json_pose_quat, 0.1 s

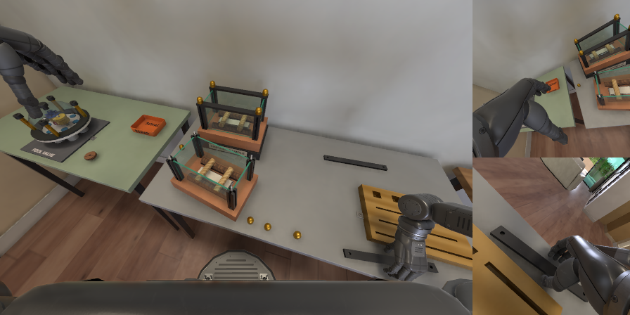R 134 -514 19, 0 0 -100, -100 8 0, 43, tips 15 18 125, 21 76 125, 4 76 125, -13 76 122, -28 78 109. L 370 357 473, 0 0 -100, -100 0 0, 96, tips 15 12 123, 21 -106 124, 4 -106 125, -13 -107 122, -28 -104 102. Base. Head 0 51. Camera 67 -1 650, 62 0 -78, 0 -100 0
{"right": {"position": [0.134, -0.514, 0.019], "rotation": [0.001, -0.678, 0.735, 0.002], "gripper": 0.043, "thumb": [0.015, 0.018, 0.125], "index": [0.021, 0.076, 0.125], "middle": [0.004, 0.076, 0.125], "ring": [-0.013, 0.076, 0.122], "little": [-0.028, 0.078, 0.109]}, "left": {"position": [0.370, 0.357, 0.473], "rotation": [0.001, 0.707, -0.707, 0.001], "gripper": 0.096, "thumb": [0.015, 0.012, 0.123], "index": [0.021, -0.106, 0.124], "middle": [0.004, -0.106, 0.125], "ring": [-0.013, -0.107, 0.122], "little": [-0.028, -0.104, 0.102]}, "base": [0.000, 0.000, 0.000], "head": [-0.001, 0.898]}

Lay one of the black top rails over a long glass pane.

{"right": {"position": [0.134, -0.514, 0.015], "rotation": [0.002, -0.680, 0.733, 0.001], "gripper": 0.035, "thumb": [0.015, 0.022, 0.125], "index": [0.021, 0.071, 0.125], "middle": [0.004, 0.071, 0.125], "ring": [-0.013, 0.071, 0.122], "little": [-0.028, 0.073, 0.109]}, "head": [0.000, 0.897]}
